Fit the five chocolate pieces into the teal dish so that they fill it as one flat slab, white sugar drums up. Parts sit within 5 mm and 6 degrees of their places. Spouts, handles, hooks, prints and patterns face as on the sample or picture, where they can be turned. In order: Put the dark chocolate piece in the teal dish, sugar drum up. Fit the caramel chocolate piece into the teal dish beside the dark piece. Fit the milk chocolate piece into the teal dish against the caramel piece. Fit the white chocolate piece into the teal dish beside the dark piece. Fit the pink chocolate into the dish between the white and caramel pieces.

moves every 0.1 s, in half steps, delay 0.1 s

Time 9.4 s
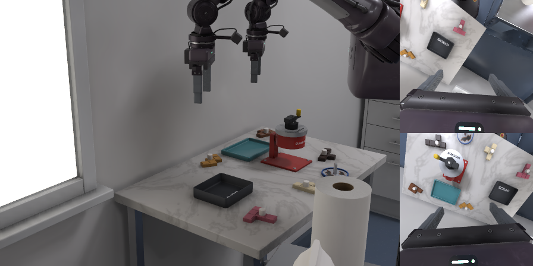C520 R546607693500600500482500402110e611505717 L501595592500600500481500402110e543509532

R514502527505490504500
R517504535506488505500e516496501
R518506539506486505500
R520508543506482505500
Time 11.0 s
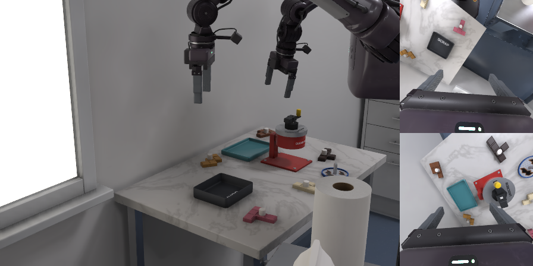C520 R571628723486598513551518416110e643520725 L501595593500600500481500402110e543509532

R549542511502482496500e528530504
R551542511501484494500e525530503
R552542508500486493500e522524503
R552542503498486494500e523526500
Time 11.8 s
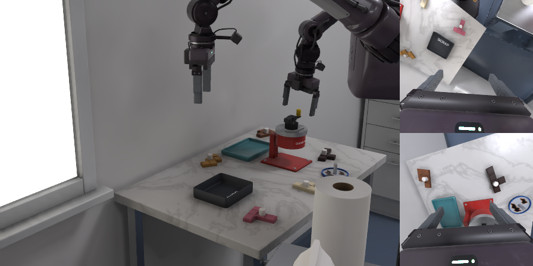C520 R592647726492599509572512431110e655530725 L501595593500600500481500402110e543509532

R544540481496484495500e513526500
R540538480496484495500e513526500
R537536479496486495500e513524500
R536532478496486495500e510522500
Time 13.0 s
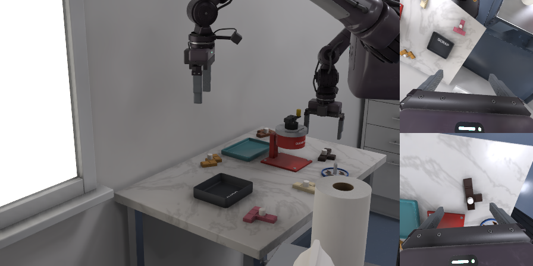C520 R611668716500600500589500455110e660541725 L501595592500600500481500402110e543509532

R507504492500496500500e498506501
hold
R502498496500500500500
hold
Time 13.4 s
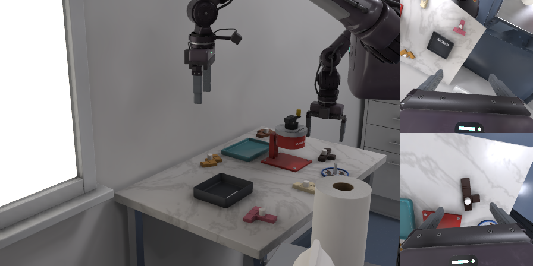C520 R612668715500600500590500457110e661541725 L501595592500600500481500402110e543509532

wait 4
R502496496
hold
R503498498
hold
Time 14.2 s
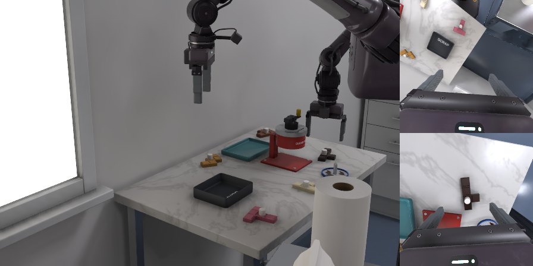C520 R612668714500600500590500457110e661541724 L501595592500600500481500402110e543509532

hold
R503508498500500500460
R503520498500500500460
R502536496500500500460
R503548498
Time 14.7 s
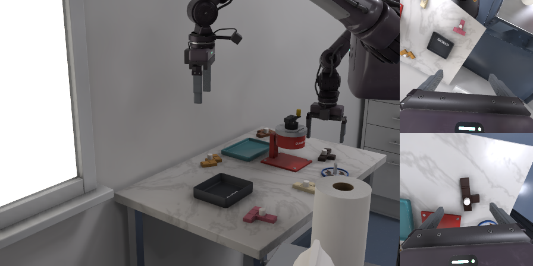C520 R613671714500600500590500456110e657543726 L501595592500600500481500402110e543509532

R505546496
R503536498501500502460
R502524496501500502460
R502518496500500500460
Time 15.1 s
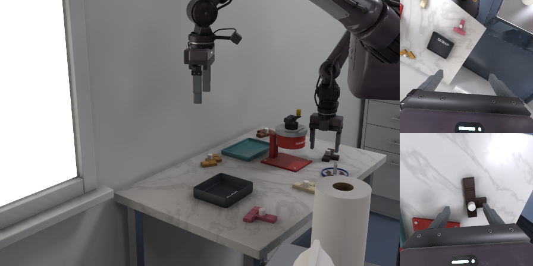C520 R613681714500600500590500456064e650547729 L501595593500600500481500402110e543509532

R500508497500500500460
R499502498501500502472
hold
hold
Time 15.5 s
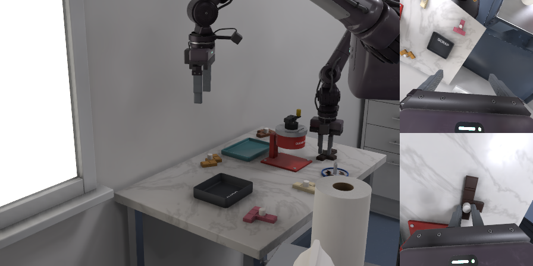C520 R613683714500600500590500456018e648548730 L501595592500600500481500402110e543509532

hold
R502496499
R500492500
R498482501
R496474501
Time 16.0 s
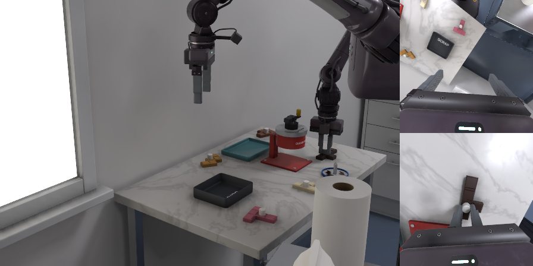C520 R613682714500600500590500456018e650547729 L501595593500600500481500402110e543509532

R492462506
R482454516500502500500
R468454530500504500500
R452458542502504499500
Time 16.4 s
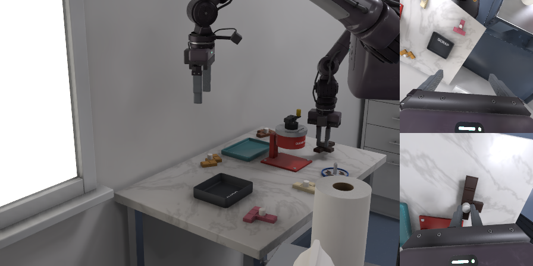C520 R610674717500600500590500455018e655544727 L501595592500600500481500402110e543509532

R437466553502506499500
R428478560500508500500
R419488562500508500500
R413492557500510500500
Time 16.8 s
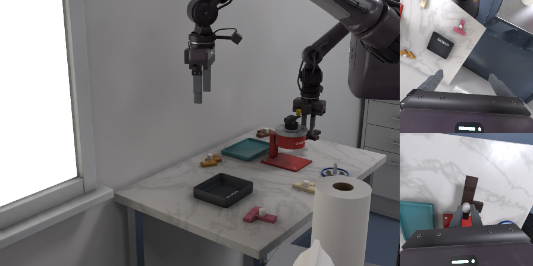C520 R595668730500600500587500451018e648547730 L501595593500600500481500402110e543509532

R407494546500510500500
R403496534500510500500
R399496517500512500500
R397498501502512499500e401522503
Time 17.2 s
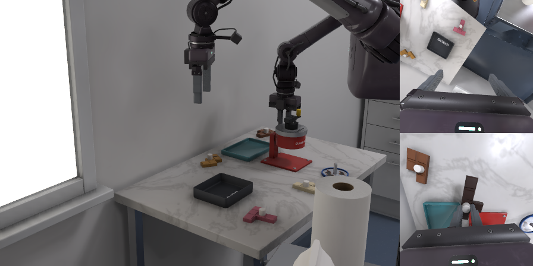C520 R573667739500600499583500444018e630554733 L501595593500600500481500402110e543509532

R395498488503510500500
R396496479501508502500
R405500472500508500500
R413502469501508502500
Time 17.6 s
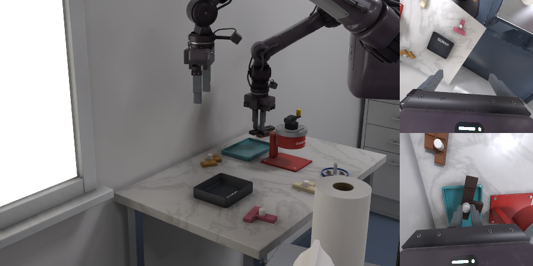C520 R549667736500600500579500438018e610558730 L501595592500600500481500402110e543509532

R424504470
R442508477500504500500
R459510483
R475510487
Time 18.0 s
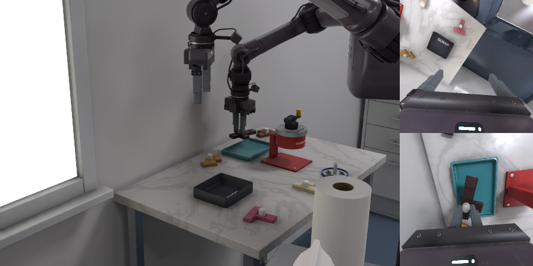C520 R534669731500600499576499435018e597562725 L501595592500600500481500402110e543509532

R487508493
R495506496
R500504497
hold
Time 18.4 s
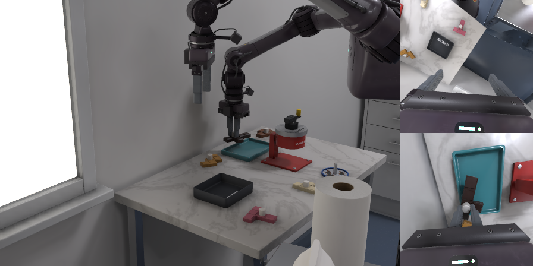C520 R530671730500600500576500435018e595564724 L501595593500600500481500402110e543509532

R503498498
hold
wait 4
R505496496
hold
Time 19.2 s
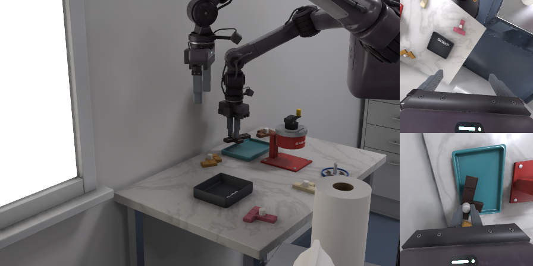C520 R531672730500600500576500435018e595564724 L501595593500600500481500402110e543509532

hold
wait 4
R500496497502496499500
R502494496502492499500
R502492496502488499500
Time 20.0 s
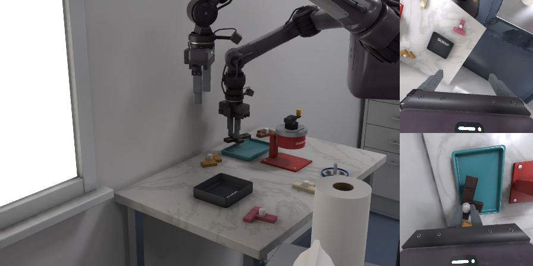C520 R531671729500600500577500436018e594563724 L501595593500600500481500402110e543509532

R502492496501484502500
R501492494501480502500
R501494494502478499500
R498496494502478499500
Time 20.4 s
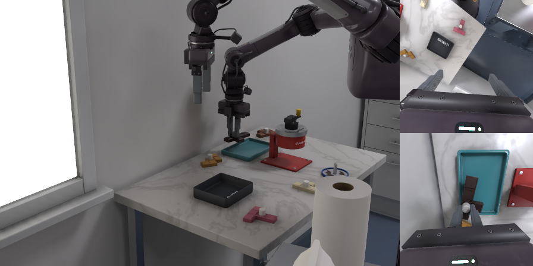C520 R531670729500600501585500447018e594563724 L501595593500600500481500402110e543509532

R498498494500482500500
R500498493500486500500
R501498494500490500500
R502500496
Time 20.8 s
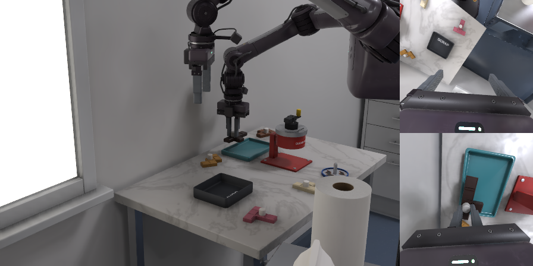C520 R530671728501600501591500459018e594562724 L501595593500600500481500402110e543509532

R502502496500498500500
R502502496
R502502496
hold
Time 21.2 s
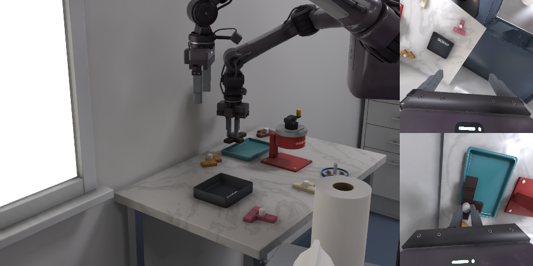C520 R530671728501600501592500460018e593563723 L501595593500600500481500402110e543509532

hold
hold
R503504498
R503512498
R503516498
